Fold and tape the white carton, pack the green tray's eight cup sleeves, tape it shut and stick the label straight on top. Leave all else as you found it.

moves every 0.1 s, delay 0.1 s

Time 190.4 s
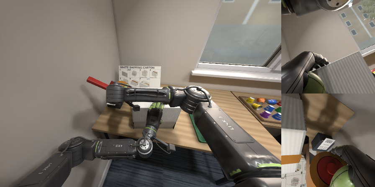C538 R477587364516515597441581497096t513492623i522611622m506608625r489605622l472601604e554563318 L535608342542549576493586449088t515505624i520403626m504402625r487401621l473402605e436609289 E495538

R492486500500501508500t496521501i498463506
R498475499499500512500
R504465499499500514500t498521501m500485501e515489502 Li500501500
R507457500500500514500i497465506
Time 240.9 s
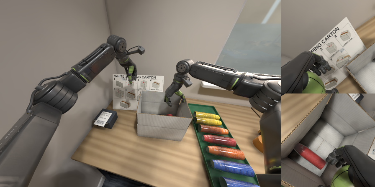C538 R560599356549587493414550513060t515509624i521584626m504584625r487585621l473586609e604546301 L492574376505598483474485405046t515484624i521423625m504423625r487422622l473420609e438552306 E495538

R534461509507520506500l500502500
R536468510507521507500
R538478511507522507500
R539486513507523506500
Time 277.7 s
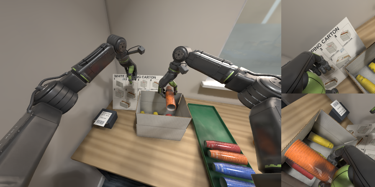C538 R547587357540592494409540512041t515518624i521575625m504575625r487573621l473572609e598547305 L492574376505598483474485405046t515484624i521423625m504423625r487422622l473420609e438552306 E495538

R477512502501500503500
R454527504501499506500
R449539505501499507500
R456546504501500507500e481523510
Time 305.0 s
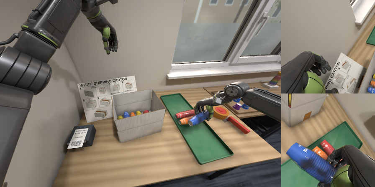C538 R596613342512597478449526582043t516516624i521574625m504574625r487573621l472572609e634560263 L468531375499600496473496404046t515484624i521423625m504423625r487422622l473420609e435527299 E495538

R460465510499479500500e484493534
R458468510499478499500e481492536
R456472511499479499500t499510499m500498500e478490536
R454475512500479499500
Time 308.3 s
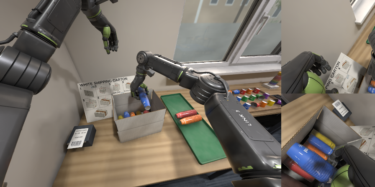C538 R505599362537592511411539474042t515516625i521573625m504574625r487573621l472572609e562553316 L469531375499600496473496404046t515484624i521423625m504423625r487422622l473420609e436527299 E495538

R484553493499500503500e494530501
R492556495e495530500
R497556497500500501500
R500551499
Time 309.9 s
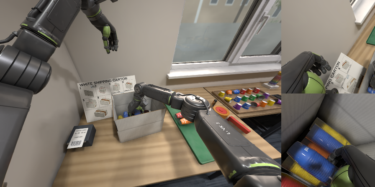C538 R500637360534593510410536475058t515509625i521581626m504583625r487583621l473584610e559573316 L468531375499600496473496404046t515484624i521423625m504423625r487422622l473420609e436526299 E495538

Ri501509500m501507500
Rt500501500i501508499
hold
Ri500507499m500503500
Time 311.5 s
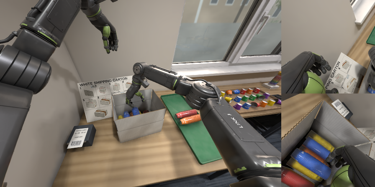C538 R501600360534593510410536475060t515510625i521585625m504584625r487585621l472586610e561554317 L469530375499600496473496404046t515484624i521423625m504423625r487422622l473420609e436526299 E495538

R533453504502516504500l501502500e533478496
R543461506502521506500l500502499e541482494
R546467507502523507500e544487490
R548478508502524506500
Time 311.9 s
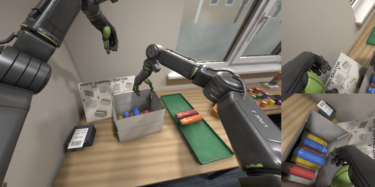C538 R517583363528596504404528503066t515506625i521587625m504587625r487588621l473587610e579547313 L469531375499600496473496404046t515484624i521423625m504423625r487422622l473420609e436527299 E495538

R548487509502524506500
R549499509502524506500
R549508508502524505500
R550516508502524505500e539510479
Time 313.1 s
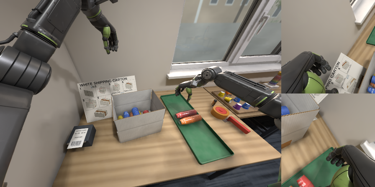C538 R580607372505600496450506586066t515506625i521587625m504587625r487588621l473586610e622561285 L468531375499600496473496404046t515484624i521423625m504423625r487422622l473420609e435527299 E495538

R536526501503516502500
R532522501502515501500
R528518501502513501500
R523515500502511501500
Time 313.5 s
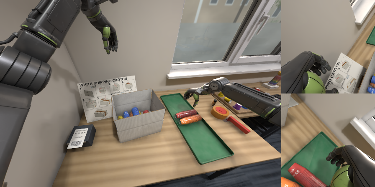C538 R594617373502600499468502595066t515506625i521587625m504587625r487588621l473586610e626564280 L468531375499600496473496404046t515484624i521423625m504423625r487422622l473420609e435527299 E495538

R518512500501509501500
R510506499501505501500
hold
hold
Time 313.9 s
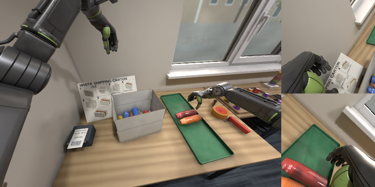C538 R601622373499600500479500598066t515506625i521587625m504587625r487588621l473586610e627565277 L468531375499600496473496404046t515484624i521423625m504423625r487422622l473420609e435527299 E495538

R498498499500500499500
hold
hold
R499498499
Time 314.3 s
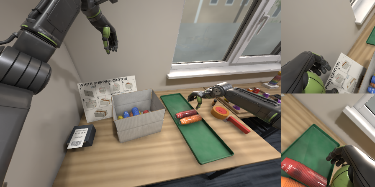C538 R600621373500600500479500598066t515506625i521587625m504587625r487588621l473586610e627565277 L468531375499600496473496404046t515484624i521423625m504423625r487422622l473420609e435527299 E495538

hold
R498498499
R497498499
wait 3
R497513505493500499500t500502500i500498500m500499500r500498500l499501499
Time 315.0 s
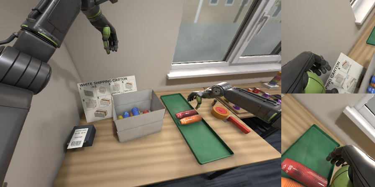C538 R600621373500600500479500598066t515506625i521587625m504587625r487588621l473586610e627565277 L468531375499600496473496404046t515484624i521423625m504423625r487422622l473420609e435527299 E495538

R495529511488500498500t500506500i500495500m500498500
R495538509491500498500t500501500i500498500m500499500l499502499e480510527
R498537502t500505500i500496500m500497500
R500533498t500499500i500501500m500499500
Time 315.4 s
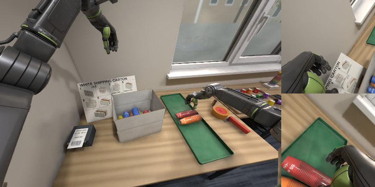C538 R599634376502599488479513597060t515510625i521584625m504586625r487586621l473584611e620569286 L468531375499600496473496404046t515484624i521423625m504423625r487422622l473420609e435527299 E495538

R500528497
R499522498
R498517499
R498511500
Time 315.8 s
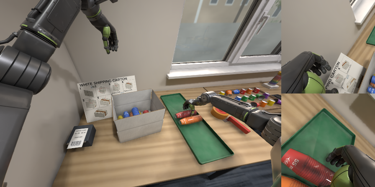C538 R599647376502599488479512597060t515509625i521584625m504584625r487586621l473584611e618574288 L468531375499600496473496404046t515484624i521423625m504423625r487422622l473420609e435527299 E495538

R499505500
R500501499
hold
hold
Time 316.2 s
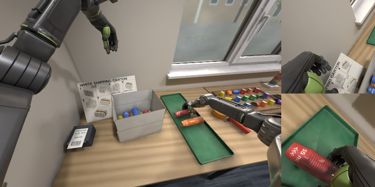C538 R599650376502599488479512597060t515509625i521585625m504584625r487586621l473584611e618575288 L468531375499600496473496404046t515484624i521423625m504423625r487422622l473420609e435527299 E495538

Rt500504500i500494500m500495500r500495500l499502499
Rl499502499
Ri500494500m500495500r500495500l499502498
Rt500504500i500495500m500495500r500495500l499503498
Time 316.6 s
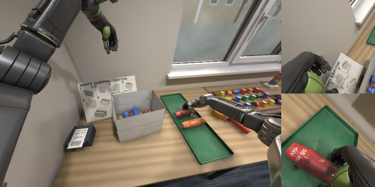C538 R599650376502599488479512597054t515512625i521580625m504581625r487582621l473583611e618575288 L468531375499600496473496404046t515484624i521423625m504423625r487422622l473420609e435527299 E495538

Rt500504500i500495500m500495500r500495500
Rt500504500i500496500m500495500r500495500l500497499
Rt500500499i499500500m501500500r500494500l500493500
Rt500505499i500499500l500489500
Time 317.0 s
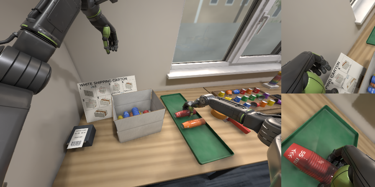C538 R599650376502599488479512597047t515513625i521576625m504576625r487577621l473584609e618575288 L468531375499600496473496404046t515484624i521423625m504423625r487422622l473420609e435527299 E495538

Rt500511499i500497500m500499500r501500500
Rt500512499i500495499m499497499r500499500
Rr500498500
Rt500511499i500492499m500496499
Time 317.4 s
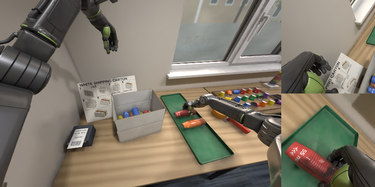C538 R599649376502599488479512597045t516516624i521575625m504576625r487575622l472574609e618575288 L468531375499600496473496404046t515484624i521423625m504423625r487422622l473420609e435527299 E495538

Rr500497499l500499500
hold
Rt500511498
R499497499l500499500
R499493499
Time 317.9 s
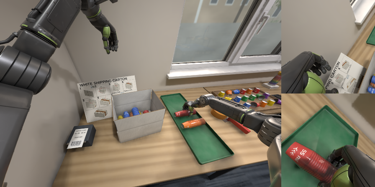C538 R599649376502599488479512597042t516517624i521574625m504574625r487574621l472573609e618575288 L468531375499600496473496404046t515484624i521423625m504423625r487422622l473420609e435527299 E495538

R499487499
R499476499
R499465499
R499456498e505483499
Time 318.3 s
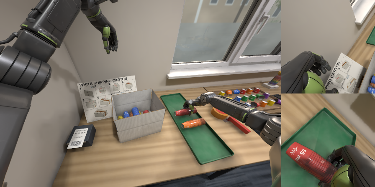C538 R599644376502599488479512597041t516517624i521574625m504574625r487574621l472573609e619573287 L468531375499600496473496404046t515484624i521423625m504423625r487422622l473420609e435527299 E495538

R498450499499498499500e503480500
R490453499496489497500e496482507
R480460498493479494500
R474463498492475493500
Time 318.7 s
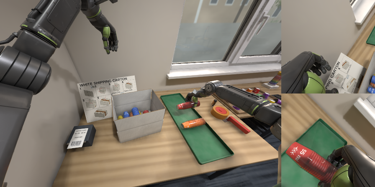C538 R596623376507599485469516594041t516518624i521574625m504574625r487574621l472573609e619563289 L468531375499600496473496404046t515484624i521423625m504423625r487422622l473420609e435527299 E495538

R471464499492474494500
R469465498492474495500t499510499l500499500
R466466496493474495500
R463467495493474495500
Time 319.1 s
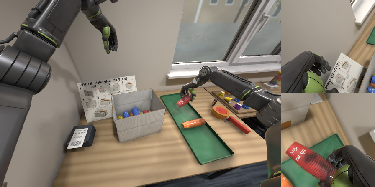C538 R586609375521596480441529575041t516518624i521574625m504574625r487574621l472573609e612559296 L468531375499600496473496404046t515484624i521423625m504423625r487422622l473420609e435527299 E495538

R460469495494475495500
R456472494495475496500
R454475493495476497500e466485518
R452478492496476497500e465484516
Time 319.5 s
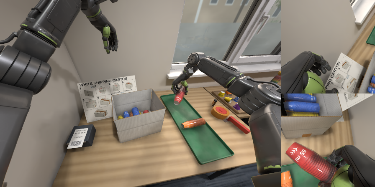C538 R567595373537592484418540540041t516518624i521574625m504574625r487574621l472572609e596551307 L468531375499600496473496404046t515484624i521423625m504423625r487422622l473420609e435527299 E495538

R451481491497476497500
R450486490498478497500
R450488490499479497500
R452492489500480497500
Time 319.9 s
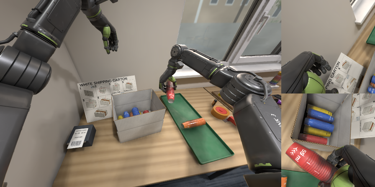C538 R546588370545589495411546508041t516518624i521574625m504574625r487574621l472572609e581547312 L469531375499600496473496404046t515484624i521423625m504423625r487422622l473420609e435527299 E495538

R456496490500482498500
R461499491500485499500
R466501491501487499500
R472502492501489499500e479496502
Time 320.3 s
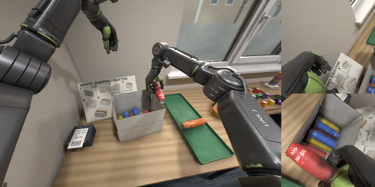C538 R529586368548588506413548487041t516518624i521574625m504574625r487574621l472572609e572547315 L469531375499600496473496404046t515484624i521423625m504423625r487422622l473420609e436527299 E495538

R477502493501491499500e481497502
R488500496501495499500
hold
R501499499
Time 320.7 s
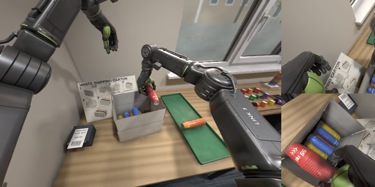C538 R519587366548586514417550476041t516518624i521574625m504574625r487574621l472572609e565546315 L469531375499600496473496404046t515484624i521423625m504423625r487422622l473420609e436527299 E495538

hold
hold
hold
hold
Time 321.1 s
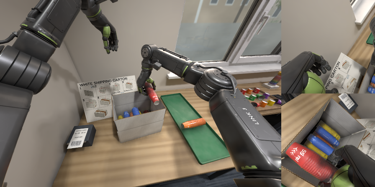C538 R519587366548586514417550476041t516518624i521574625m504574625r487574621l472572609e565546315 L469531375499600496473496404046t515484624i521423625m504423625r487422622l473420609e436527299 E495538

R501500498
hold
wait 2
R500512498
R500526498t498510498m501498500r500499501
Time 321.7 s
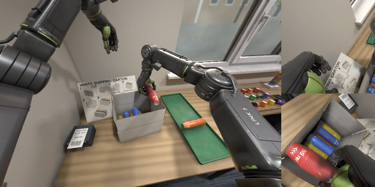C538 R519588366548586514417550476041t516518624i521574625m504574625r487574621l472572609e566547315 L469531375499600496473496404046t515484624i521423625m504423625r487422622l473420609e436527299 E495538

R500538499
R500546499
R500554498i499494499r500497499e504527500
R500556498e502527499
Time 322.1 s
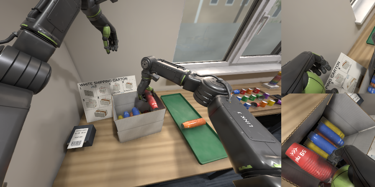C538 R519607366549586514417550476041t515518624i521573625m505574625r487574622l472573609e568558316 L469531375499600496473496404046t515484624i521423625m504423625r487422622l473420609e436527299 E495538

R500548498e497525500
R499539498e497521498
R499529499
R500522499
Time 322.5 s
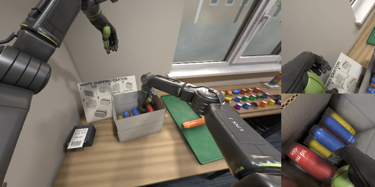C538 R519626365549586514417551476041t515517624i520573625m505574625r487573621l472572609e567565316 L469531375499600496473496404046t515484624i521423625m504423625r487422622l473420609e435527299 E495538

R500514499
R500509498t500508499i500495499m500499500r500499500
R500504498t500503500i500498500
Rt500499500i500501500m500501500r500501500l500501500
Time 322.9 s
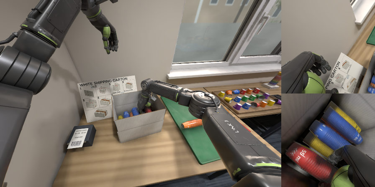C538 R519634365549586514417551476041t515517624i520573625m505574625r487573622l472572609e567570316 L469531375499600496473496404046t515484624i521423625m504423625r487422622l473420609e435527299 E495538

Rt500497500i500503500m500504500r500503500l500504500
Rt500495500i500505500m500506500r500506500l500506500
Rt500493500i500509500m500510500r500509500l500512500
Rt500495500m499510500l500509500
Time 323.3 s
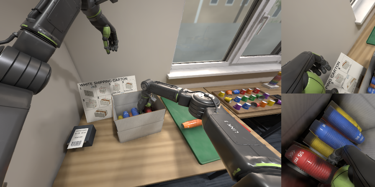C538 R519634366549586514417550476050t515513624i520578625m505578625r487578622l472577609e567570316 L468531375499600496473496404046t515484624i521423625m504423625r487422622l473420609e435527299 E495538

Rt500498500i501504500m499508499l500506500
hold
Rt500501500r501501500
hold
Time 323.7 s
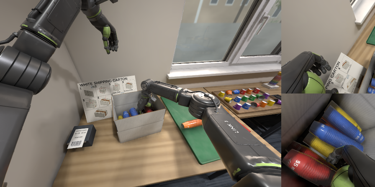C538 R519634366549586514417550476061t515509624i521583625m504587625r487583622l472586609e567570316 L469531375499600496473496404046t515484624i521423625m504423625r487422622l473420609e436527299 E495538

Rm499500500
Rm499499501
Rm500498501
hold
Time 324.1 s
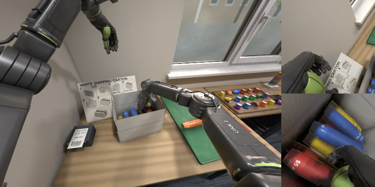C538 R519634366549586514417550476060t515510624i521583625m503586625r488584622l472586609e566570316 L469531375499600496473496404046t515484624i521423625m504423625r487422622l473420609e436527299 E495538

Rm501498500
hold
R501498499m500499500
R501493499
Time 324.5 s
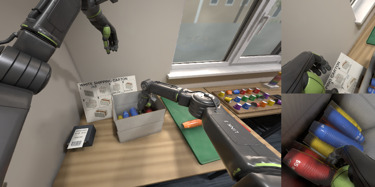C538 R519634366549586514417551476059t515510624i521583625m504584625r488584622l472586609e566570316 L469531375499600496473496404046t515484624i521423625m504423625r487422622l473420609e436527299 E495538

R500486499
R500474498
R500462498
R501452499e501476501
